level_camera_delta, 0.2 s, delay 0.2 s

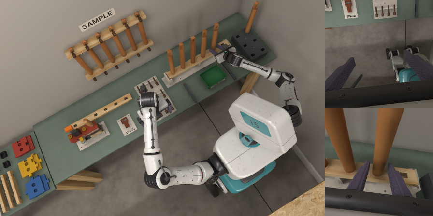R 176 1495 919, -40 57 71, 87 0 49, 46. L -158 1146 336, 0 100 0, 85 0 53, 128. Base. Camera 1631, -11 94 32, 99 12 0

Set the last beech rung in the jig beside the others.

R569503499500500500516 L501500500 B500500500
